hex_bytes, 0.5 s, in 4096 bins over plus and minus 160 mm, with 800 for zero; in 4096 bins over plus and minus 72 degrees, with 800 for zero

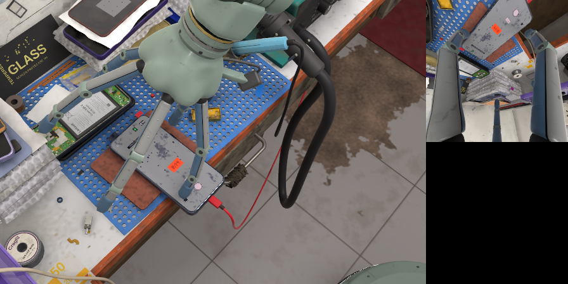R -76 599 327, -47 87 -17, -62 -46 -64, 182, tips 0 -100 191, 95 -31 192, 59 81 192, -59 81 192, -95 -31 192. Camera 683, 6 87 48, 100 -6 0

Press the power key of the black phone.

7E8798851806809856000800800800800800800800800800800800800800800800
